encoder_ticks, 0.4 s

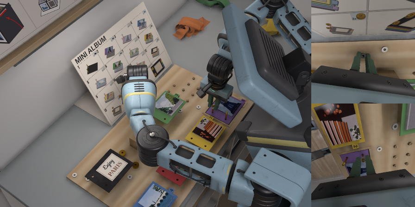R joints 147 25 -114 121 -77 68 -1, 401 -82 58, 0 -1 -100, 100 1 0, 15. L joints 119 14 -90 64 86 -89 35, 630 91 22, 1 2 -100, -27 -96 -3, 15. Torso joints 325. Base. Camera 15 846 1224, 37 -53 -76, -82 -58 0
3722,2328,746,3430,1170,2823,2034,15,3407,2204,1027,2771,3030,1035,2441,15,325,0,0,2048

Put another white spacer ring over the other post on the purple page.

3688,2320,723,3429,1122,2800,2052,10,3407,2204,1027,2771,3030,1035,2441,10,325,0,0,2048
